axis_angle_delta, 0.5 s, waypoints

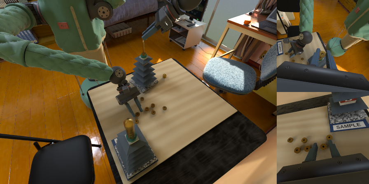R 814 344 774, 67 32 -67, 43 -90 0, 37. L 599 434 1054, -20 -72 -67, -97 26 0, 21. Camera 1132 310 1319, -63 9 -77, 19 98 -4

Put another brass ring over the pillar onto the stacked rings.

right position: -0.1 0.1 -0.8; rotation: -0.62 0.78 0.05 0.1; gripper: 1.6
left position: -0.2 -0.6 -0.7; rotation: -0.67 -0.72 -0.19 0.1; gripper: 1.5
